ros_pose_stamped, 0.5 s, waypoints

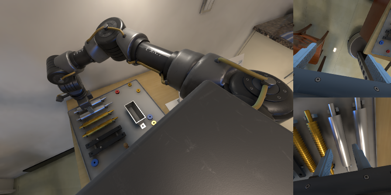R 563 -40 72, 0 0 -100, 99 -16 0, 44. L 420 400 396, 0 0 -100, -17 -98 0, 110. Base. Head -42 56. Camera 103 -47 671, 42 -37 -83, -67 -74 0
right_pose: {position: {x: 0.5628, y: -0.0396, z: 0.0720}, orientation: {x: -0.762, y: -0.648, z: 0.002, w: 0.001}}
right_gripper: {position: 0.0444}
left_pose: {position: {x: 0.4200, y: 0.4000, z: 0.3962}, orientation: {x: 0.996, y: -0.087, z: 0.000, w: 0.001}}
left_gripper: {position: 0.1100}
base: {forward: 0.0000, left: 0.0000, turn_left: 0.000}
head: {pan: -0.733, tilt: 0.977}

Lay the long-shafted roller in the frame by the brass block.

right_pose: {position: {x: 0.5605, y: -0.0406, z: 0.0301}, orientation: {x: -0.759, y: -0.651, z: 0.001, w: -0.004}}
left_pose: {position: {x: 0.4201, y: 0.4002, z: 0.3960}, orientation: {x: 0.996, y: -0.087, z: 0.000, w: 0.001}}
